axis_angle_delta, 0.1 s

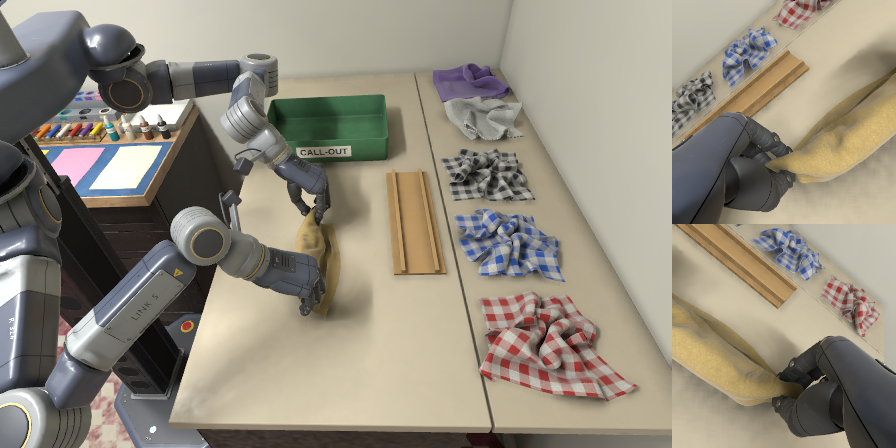R 483 -199 45, -1 10 -100, 99 14 0, 0, tips 17 47 121, 23 58 127, 4 53 124, -12 48 122, -27 50 110. L 484 -2 45, -2 -9 -100, -99 15 0, 0, tips 17 -49 121, 24 -60 127, 3 -48 123, -12 -47 122, -28 -50 109. Base. Camera 602 -637 641, -7 71 -70, 100 4 -7

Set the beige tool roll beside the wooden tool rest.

right position: 0.0 0.0 0.3; rotation: 0.70 0.16 0.70 0.6; thumb: 0.3 2.7 -1.6; index: -0.3 -2.5 -1.1; middle: 0.1 -1.0 -0.5; ring: 0.0 0.0 0.0; little: 0.0 0.0 0.0
left position: 0.0 0.0 0.3; rotation: -0.75 -0.03 -0.66 0.5; thumb: 0.4 -2.7 -1.6; index: -0.5 2.8 -1.2; middle: 0.1 0.5 -0.3; ring: 0.0 0.0 0.0; little: 0.0 -0.1 0.0
